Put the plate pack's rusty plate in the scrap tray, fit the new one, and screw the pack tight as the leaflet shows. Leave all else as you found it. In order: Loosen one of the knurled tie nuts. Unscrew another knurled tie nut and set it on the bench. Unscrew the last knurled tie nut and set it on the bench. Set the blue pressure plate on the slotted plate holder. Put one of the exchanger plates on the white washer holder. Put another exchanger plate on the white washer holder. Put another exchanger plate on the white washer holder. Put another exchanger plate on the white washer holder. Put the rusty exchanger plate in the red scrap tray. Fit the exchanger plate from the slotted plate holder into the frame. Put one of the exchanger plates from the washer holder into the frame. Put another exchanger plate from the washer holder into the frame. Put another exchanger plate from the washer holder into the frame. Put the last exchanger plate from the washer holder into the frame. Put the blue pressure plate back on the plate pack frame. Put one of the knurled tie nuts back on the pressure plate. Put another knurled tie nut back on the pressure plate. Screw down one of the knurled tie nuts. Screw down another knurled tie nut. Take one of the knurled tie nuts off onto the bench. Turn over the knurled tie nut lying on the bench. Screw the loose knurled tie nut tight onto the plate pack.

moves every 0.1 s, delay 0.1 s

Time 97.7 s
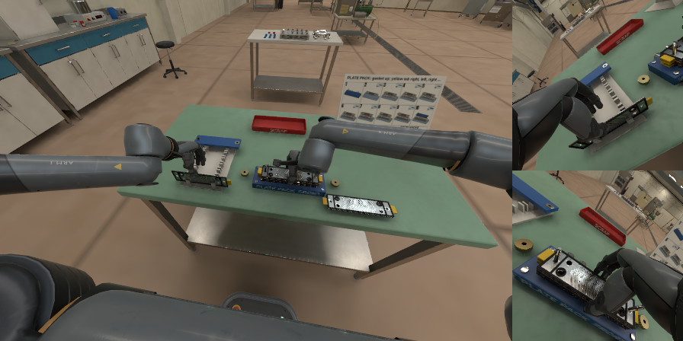C548 R530618351493600502515499599059t517508624i527585625m506581625r484581621e604542283 L447606352507600500481501402030t517477624i526430625m506430625r485429621e377526270

Rt501517498i499490499m500496499
Rt502527496i499485498m500493498r500496500
R500499499t502528495i499486498m500492498r500495499
R500498500t502529494i499483498m500488498
R500495500t502529494
R500489500
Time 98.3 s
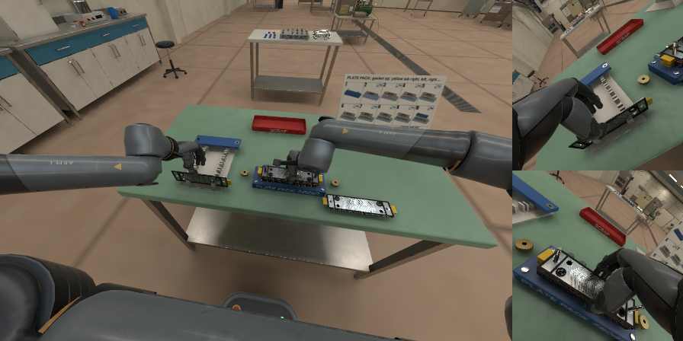C548 R530617351493600502515499599052t517512624i527581625m506580625r484580621e604542283 L447606352507600500481501402030t517477624i526430625m506430625r485429621e377526269

R500483499
R500480499
R500480499500501500500
R500479499
R501477499
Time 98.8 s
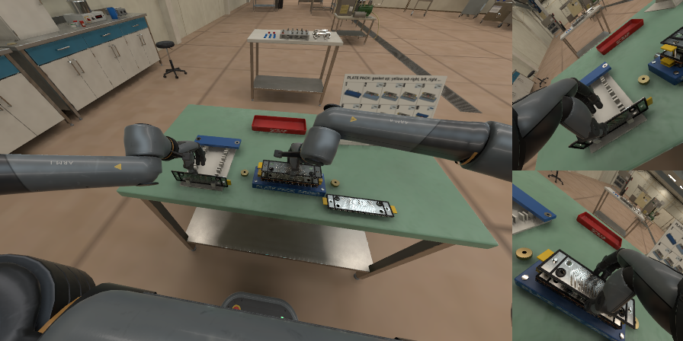C548 R530608351493600502515499599052t517512624i527580625m506580625r484580621e605537281 L447606352507600500481501402030t517477624i526430625m506430625r485429621e377526269

R507482497
R517491493
R530497485
R542499478
R548500475
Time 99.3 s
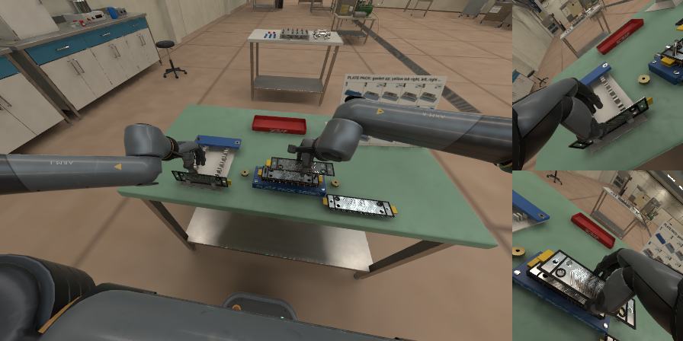C548 R542603345493600502515499599052t517512624i527580625m506580625r484580621e613533269 L447606352508600499481501402030t517477624i526430625m506430625r485429621e377526269

R548501474
R547501474
R547501475
R546502476
R544505477
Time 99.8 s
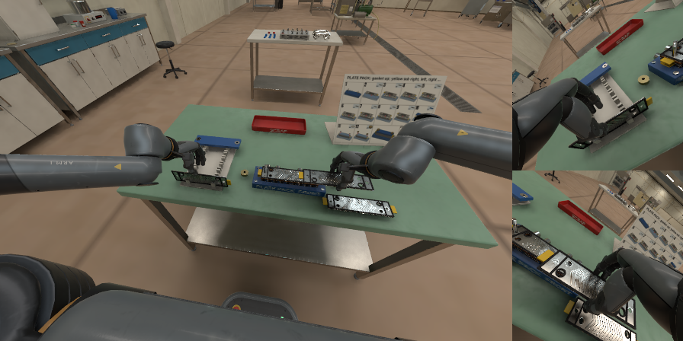C548 R568604331493600503515498599052t517512624i527580625m506580625r484580621e622528240 L447606352508600500481501402030t517477624i526430625m506430625r485429621e377526270

R540513480
R535521485
R530531490
R524536493
R514533496
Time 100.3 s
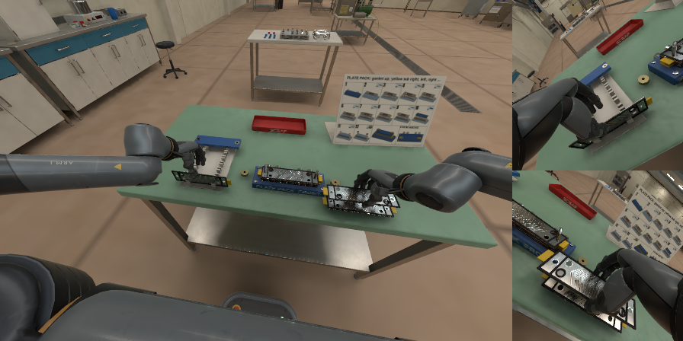C548 R586617323493600502515499599052t517512624i527580625m506580625r484580621e622527229 L447606352507600500481501402030t517477624i526430625m506430625r485429621e377526270

R504525499
R500516500
R499508500t502523496i499488498m500492498r500497500
Rt501508500i500496500m500497500r500499500
Rt500499500i500501500m500501500r500501500
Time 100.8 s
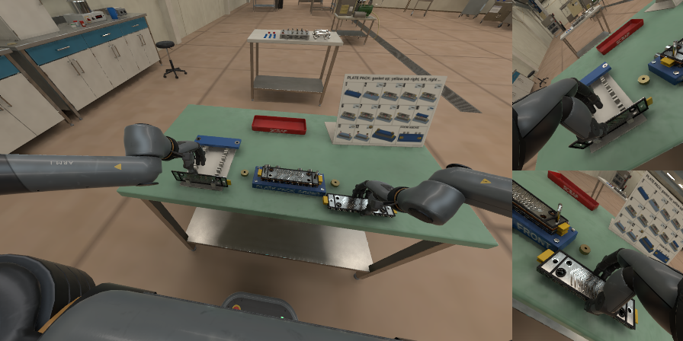C548 R587625323493600502515499599053t517511624i527581625m506580625r484580621e623530232 L447606352507600500481501402030t517477624i526430625m506430625r485429621e377526270

R500500499t500499500i500501500m500501500r500501500
Rt500499500i500502500m500502500r500502500
R500497500t500498500i500502500m500502500r500503500
R499492500t500495500i501505500m500506500r499506500
R495481502t500494500i501507500m500507500r499507500
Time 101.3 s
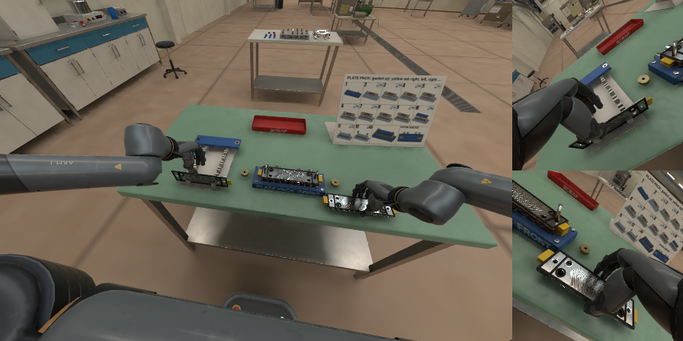C548 R587624323493600502516499599060t517507624i527585625m506584625r484584621e623530231 L447606352507600500481501402030t517477624i526430625m506430625r485429621e377526270

R489472505t500496500i500504500m500505500
R477470511t500499500r500502500
R466473516e499499522
R461476519
R461479520
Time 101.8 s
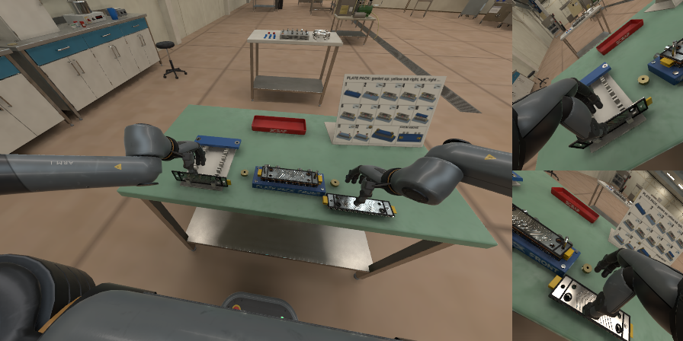C548 R573609330493600502516499599068t517504624i527589625m506589625r484589621e622528238 L447606352507600500481501402030t517477624i526430625m506430625r485429621e377526270

R460485519
R459489520
R457495520
R456498521
R456501521e480507546
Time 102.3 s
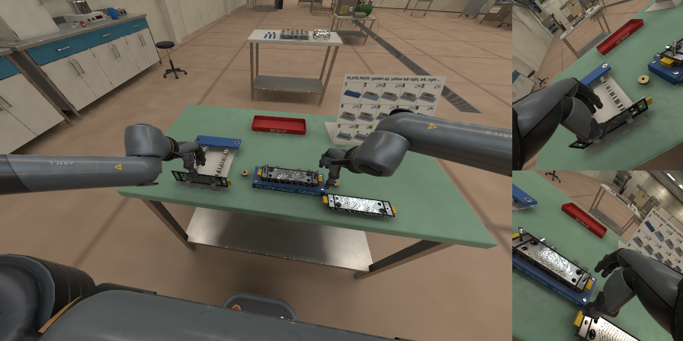C548 R551605341493600502516499599068t517504624i527589625m506589625r484589621e617533261 L447606352507600500481501402030t517477624i526430625m506430625r485429621e377526270

R456501521
R456501520
R459500519
R475500512
hold
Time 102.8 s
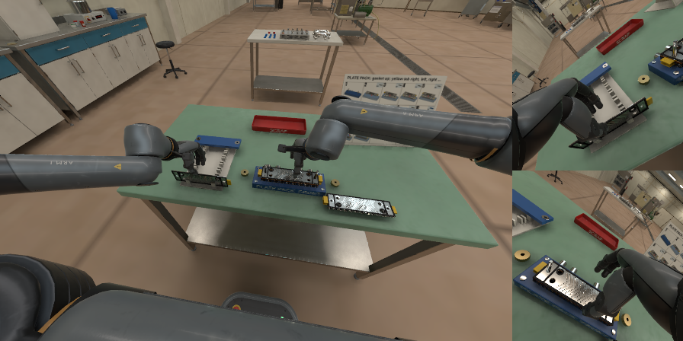C548 R530605351493600502516499599068t517504624i527589625m506589625r484589621e605536281 L447606352507600500481501402030t517477624i526430625m506430625r485429621e377526269

R501500499
hold
hold
hold
R499511500
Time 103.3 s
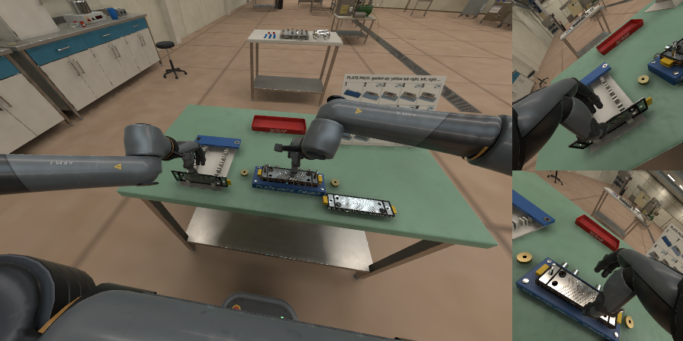C548 R530605351493600502516499599068t517504624i527589625m506589625r484589621e605536281 L447606352507600500481501402030t517477624i526430625m506430625r485429621e377526270

R500523500
R500528499
R500526500t500502500i500498500m500497500r500498500
R500520500t500504500m500499500
R500512500t501513500i500493500m500496499
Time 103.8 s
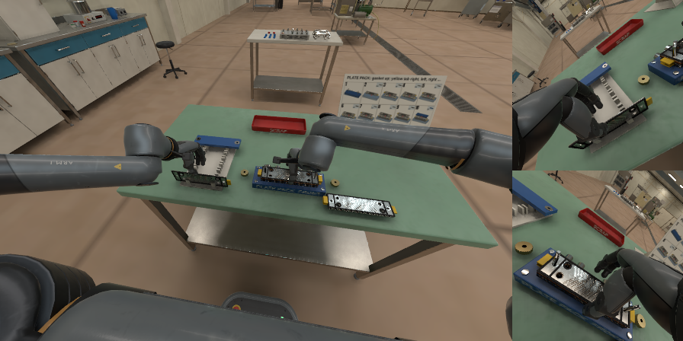C548 R530618351493600502515499599065t517506624i527587625m506588625r484588621e604542283 L447606352507600500481501402030t517477624i526430625m506430625r485429621e377526269

R500506500t500503500i500499500m500499500
Rt500498500
Rt500495500
Rt500501500i500498500m500497500r500497500
Rt500504500i500496500m500495500r500495500
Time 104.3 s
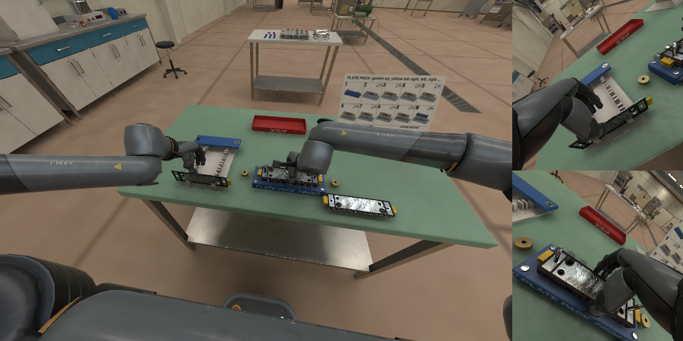C548 R530619351493600502516499599061t517508624i527586625m506586625r484587621e604543283 L447606352507600500481501402030t517477624i526430625m506430625r485429621e377526270

R500499499i500496500m500495500r500495500
Rt500504500i500495500m500495500r500495500
Rt500504500i500498500m500498500r500495500
Rt501515498i499492499m500496499r500498500
Rt502526495i499487498m500493498r500497500
Rt502529494i499485498m500492498r500496500
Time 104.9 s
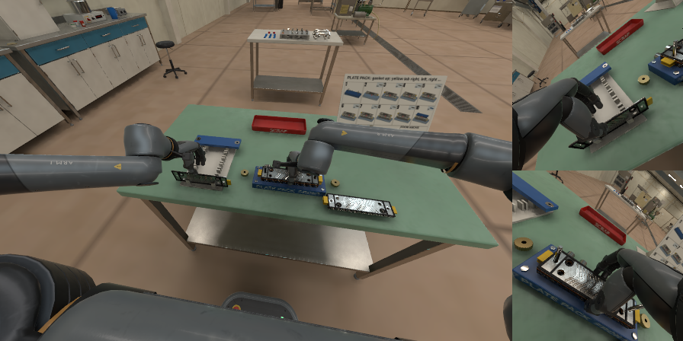C548 R530619351493600502515499599053t517513624i527582625m506582625r484582621e604543283 L447606352507600500481501402030t517477624i526430625m506430625r485429621e377526269

Rt502529494i499482498m500489498
Rt502529494
R500498500
R500495500
R500488500
R500482500
R500480500
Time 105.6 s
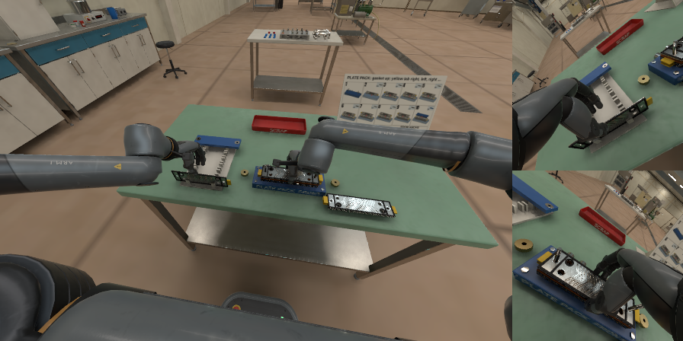C548 R530616351493600502516499599052t517513624i527581625m506582625r484582621e604541282 L447606352507600500481501402030t517477624i526430625m506430625r485429621e377526269

R500479500
R500476500
R501476499
R507482497
R516490493
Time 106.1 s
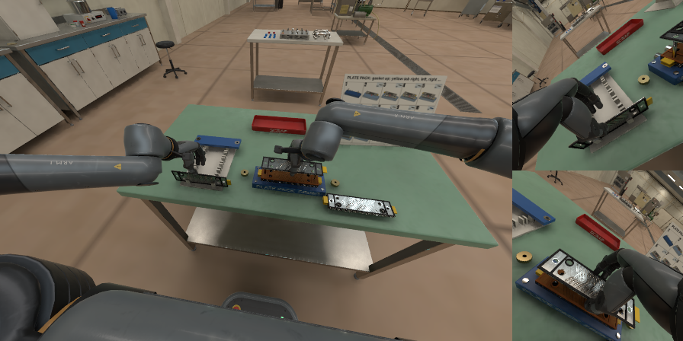C548 R531604351493600502515499599052t517513624i527581625m506582625r484582621e606536280 L447606352507600500481501402030t517477624i526430625m506430625r485429621e377526269

R530496486
R542500479
R548501475
R547501474
R546500475
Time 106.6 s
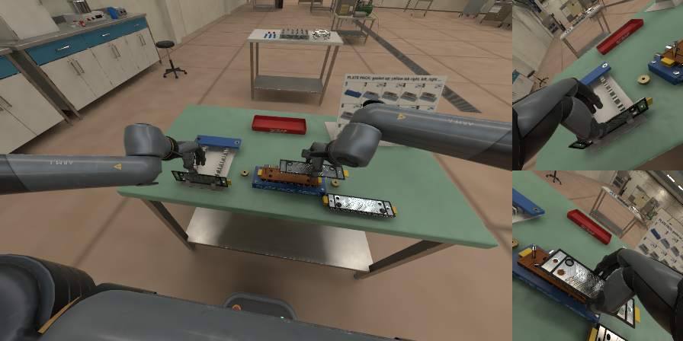C548 R550603341493600503516498599052t517513624i527581625m506582625r484582621e618532258 L447606352507600500481501402030t517477624i526430625m506430625r485429621e377526270

R546501475
R546502476
R545504477
R541510480
R536519484
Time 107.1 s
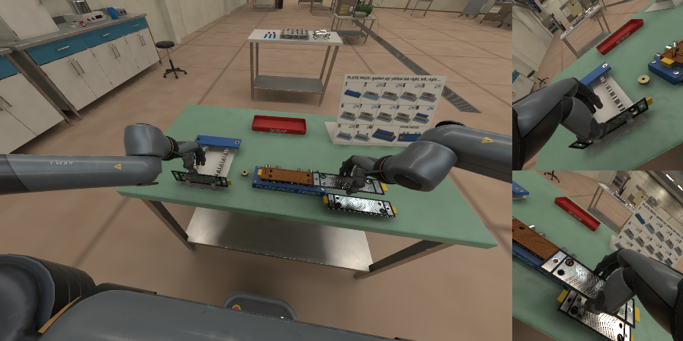C548 R574605328493600503515498599052t517513624i527581625m506582625r484582621e622527232 L447606352508600500481501402030t517477624i526430625m506430625r485429621e377526270

R530529489
R524535493
R515532496
R505524498
R500515500
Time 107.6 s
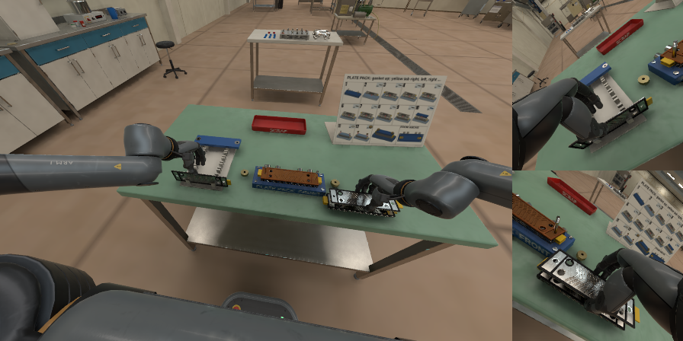C548 R587621323493600502515499599052t517513624i527581625m506582625r484582621e622529230 L447606352507600500481501402030t517477624i526430625m506430625r485429621e377526269

R499509500t502523497i499487499m500492499
Rt501508500i500496500m500497500r500499500
Rt500499500i500501500m500501500r500501500
Rt500499500i500501500m500502500r500502500
Rt500499500i500502500m500502500r500502500
R500497500t500499500i500502500m500502500r500503500
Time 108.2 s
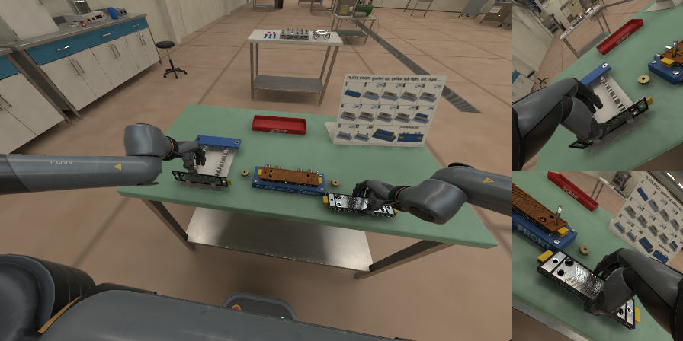C548 R587624323493600502515499599056t517510624i527583625m506583625r484583621e623530231 L447606352507600500481501402030t517477624i526430625m506430625r485429621e377526270

R498491501t500494500i501506500m500505500r499506500
R490478505t500493500i501507500m500506500r499506500
R480467509500499500500t500495500i500504500m500504500r500503500
R468466515r500501500e499496515
R459472519i500499500e499500529
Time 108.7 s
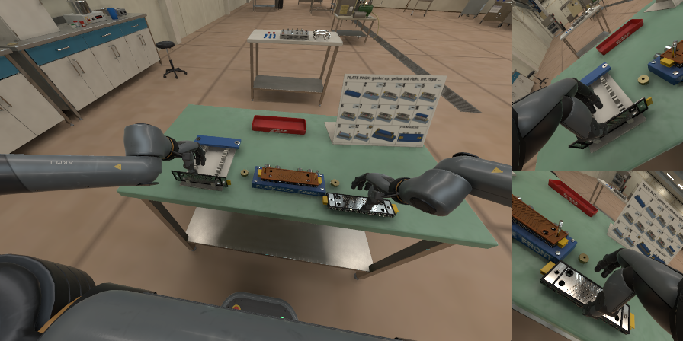C548 R581613326493600502515499599069t517504624i527590625m506589625r484589621e622528233 L447606352507600500481501402030t517477624i526430625m506430625r485429621e377526270

R455478522t500501500e497504539
R454484523e494506545
R452490523
R451495523
R451499523
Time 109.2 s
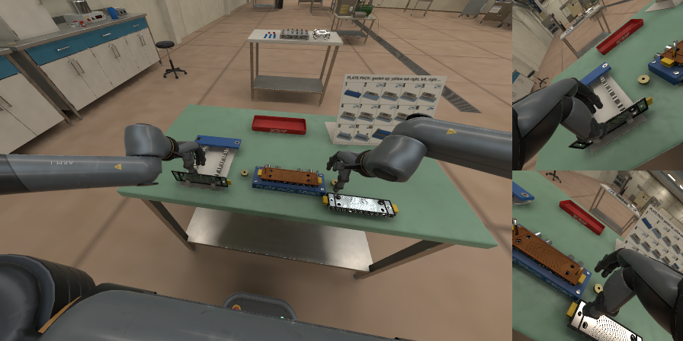C548 R556605338493600502515499599068t517504624i527589625m506589625r484589621e618532258 L447606352507600500481501402030t517477624i526430625m506430625r485429621e377526270

R450501524
R450502524
R453501522
R471500513
hold
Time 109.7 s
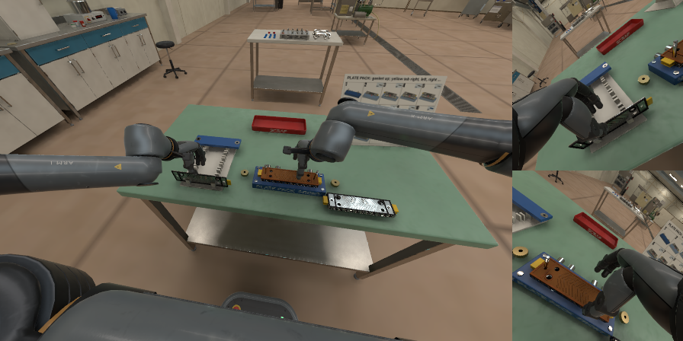C548 R531605351493600502515499599068t517504624i527589625m506589625r484589621e605537281 L447606352507600500481501402030t517477624i526430625m506430625r485429621e377526269

R501499499
hold
hold
hold
R500513500
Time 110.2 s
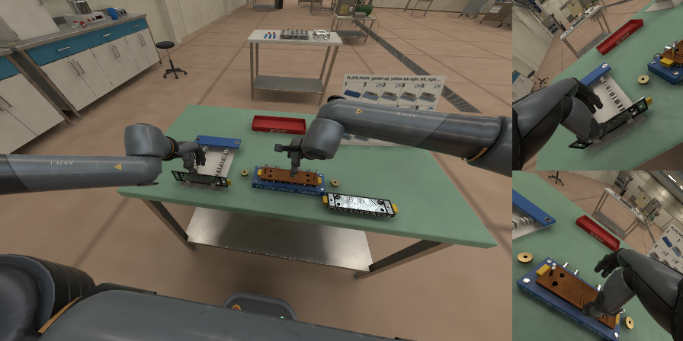C548 R530605351493600502515499599068t517504624i527589625m506589625r484589621e605537281 L447606352507600500481501402030t517477624i526430625m506430625r485429621e377526270

R500525500
R500530500
R501528501t500501500i500499500m500497500r500498500
R501521501t500502500m500499500
R500513500t501511500i500494500m500497500
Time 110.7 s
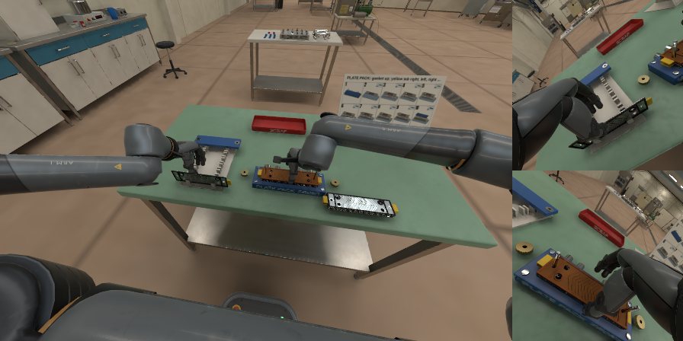C548 R530618351493600502515499599067t517505624i527589625m506588625r484588621e604543283 L447606352507600500481501402030t517477624i526430625m506430625r485429621e377526270

R499506499t500499500i500501500m500499500r500499500
R500502499t500509500i500495500m500496500
Rt500497500i500501500m500500499
Rt500499500i500499500m500498500r500498500
Rt500497500i500496500m500495500r500495500
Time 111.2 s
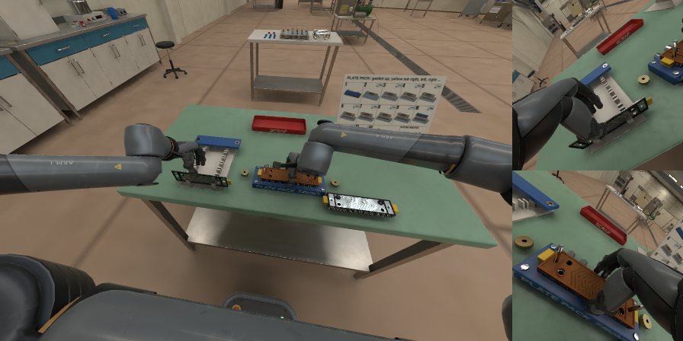C548 R530620351493600502515499599060t517509624i527586625m506585624r484587621e604544283 L447606352507600500481501402030t517477624i526430625m506430625r485429621e377526270

Rt500497499i500497499m500495500
Ri500496500m500495500r500495500
Ri500499500m500501500r500495500
Rt500507500i500496500m500498500r500494500
Rt501518499i499491499m500495499r500498499
Rt501527497i499486498m500492498r500496499
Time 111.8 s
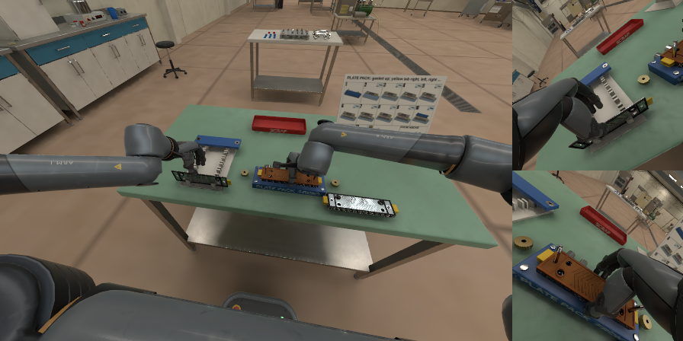C548 R530620351493600502515499599056t517509623i527581625m506581625r484580621e604544283 L447606352507600500481501402030t517477624i526430625m506430625r485429621e377526270

Rt502527496i499485498m500492498r500495499
Rt502529495i499482497m500489498
Ri499481497m500488498
hold
Rm500489498
L500497499
R500498500 L500486499500501500500
R500495500 L500476500500502500500
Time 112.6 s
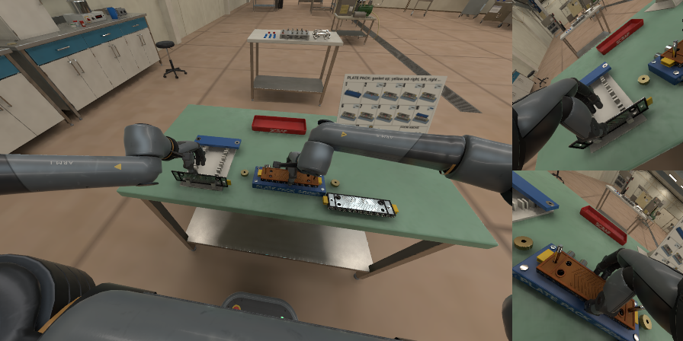C548 R530620351493600502515499599052t517511624i527580625m506580625r485579621e604544283 L447605351507600499481501402030t517477624i526430625m506430625r485429621e377525268

R500486500e499490500 L500482499
R500477500 L500493499e500498497
R499473500
R499473500
R501470500
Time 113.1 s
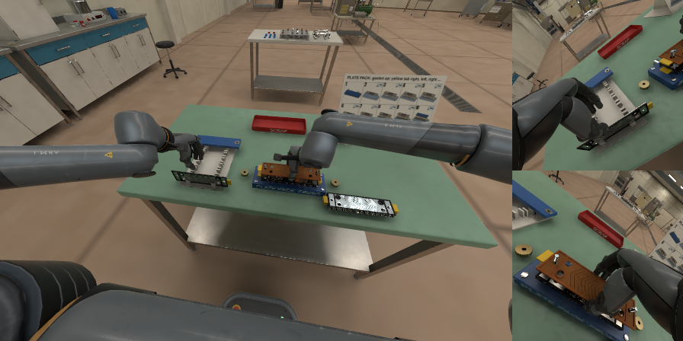C548 R530611352493600502515499599052t517511624i526579625m506579625r485579621e604538282 L447599352508600499480501402030t517477624i526430625m506430625r485429621e377524267

R501466499
R500477499
hold
R499499500
hold
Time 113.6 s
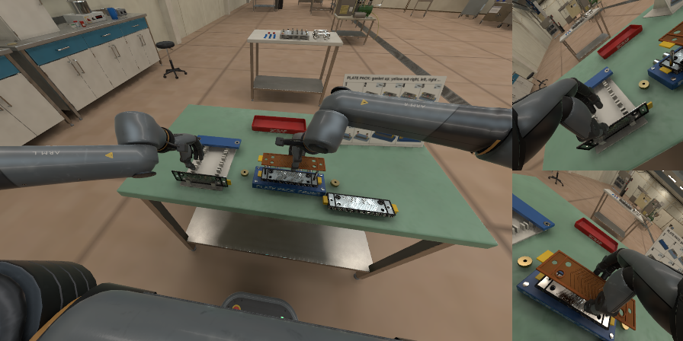C548 R530600352493600502515499599052t517511624i526579625m506579625r485579621e605534281 L447599352508600499480501402030t517477624i526430625m506430625r485429621e377524267

hold
R500499500
L500499499
L501499499
L501499500
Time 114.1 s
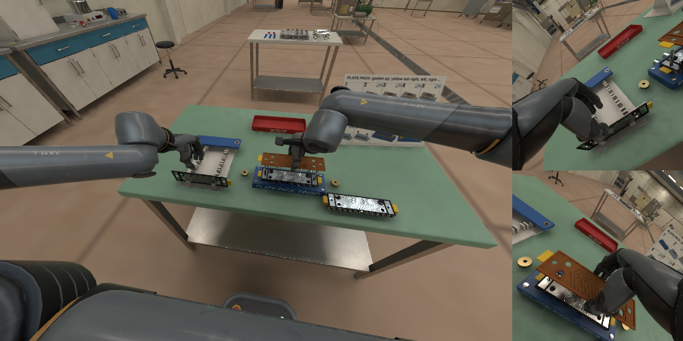C548 R530600352493600502515499599052t517511624i526579625m506579625r485579621e605534281 L447599351508600499480501402030t517477624i526430625m506430625r485429621e376524267

hold
hold
hold
B502500504
Rt503530494i499483497m500490498 B508500517
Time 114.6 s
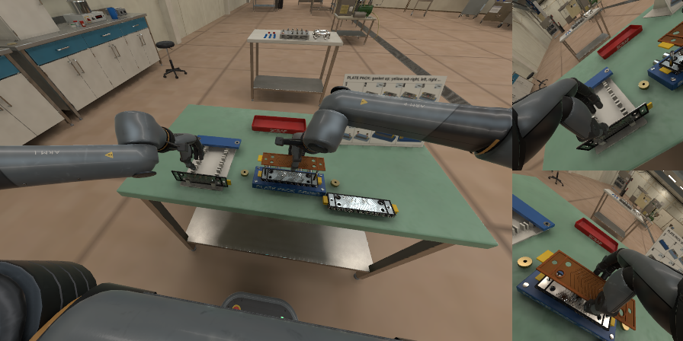C548 R530600352493600502515499599052t517511624i526579625m506579625r485579621e605534281 L447599352508600500480501402030t517477624i526430625m506430625r485429621e376524267

B516500536
R498501502 L498501502 B523501553
R497501503 L497502502 B528502563
B529502565
B528502559
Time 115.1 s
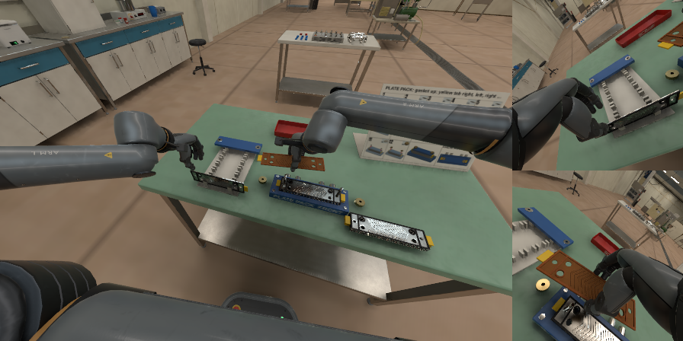C548 R530601352493600502515499599052t517511624i526579625m506579625r485579621e605534280 L447599351508600499480501402030t517477624i526430625m506430625r485429621e376524266

B524501550
B517501536
B508500518
R501498498 L501499498
R502498497 L502498498
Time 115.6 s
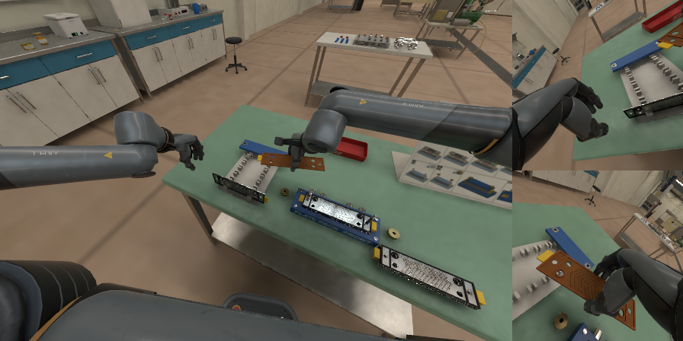C548 R530601352493600502515499599052t517511624i526579625m506579625r485579621e605534280 L447599351508600499480501402030t517477624i526430625m506430625r485429621e377524266

hold
hold
hold
R499499500
hold
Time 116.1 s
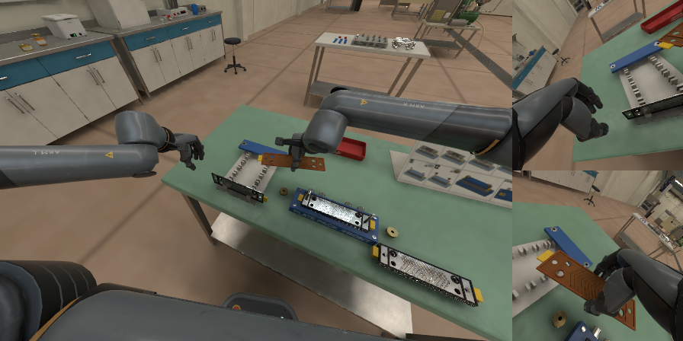C548 R530601352493600502515499599052t517511624i526579625m506579625r485579621e605534280 L447599351508600499480501402030t517477624i526430625m506430625r485429621e377524266

hold
hold
R516499514500502500500
R531499528500505500500
R538500533500506500500
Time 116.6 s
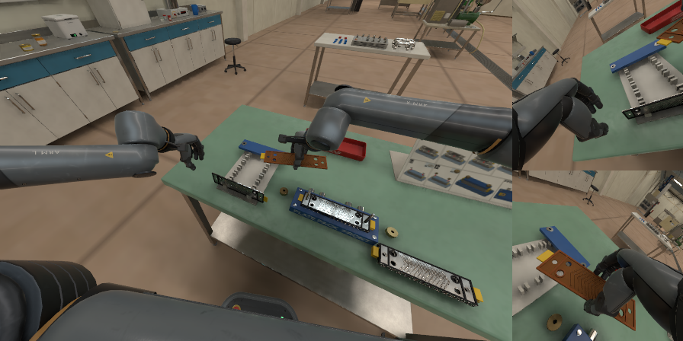C548 R537600357493600502518499598052t517511623i526579625m506579625r485579621e606534280 L447599352508600499480501402030t517477624i526430625m506430625r485429621e377524267

R538500532500506500500
R538499532500506500500
R537498532501506500500
R537499532501506500500
R537499532500506500500
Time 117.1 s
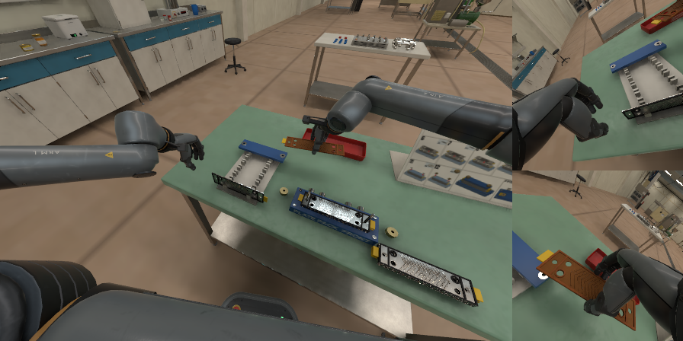C548 R557601375493600503529499596052t517511624i526579625m506579625r485579621e607537279 L447599352508600499480501402030t517477624i526430625m506430625r485429621e377524267

R537499532501506500500
R537499532501506500500
R537500532501507500500
R536502532501506500500
R534509530501504500500
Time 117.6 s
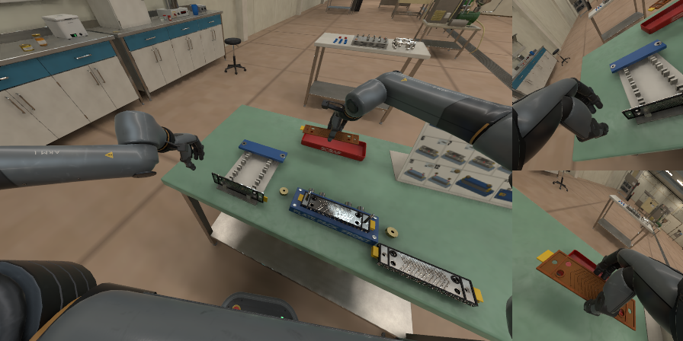C548 R578601392494600504540499592052t517511623i526579625m506579625r485579621e602541285 L447599352508600499480501402030t517477624i526430625m506430625r485429621e376524267

R531517527501503500500
R528525525
R524529522
R514520513
hold
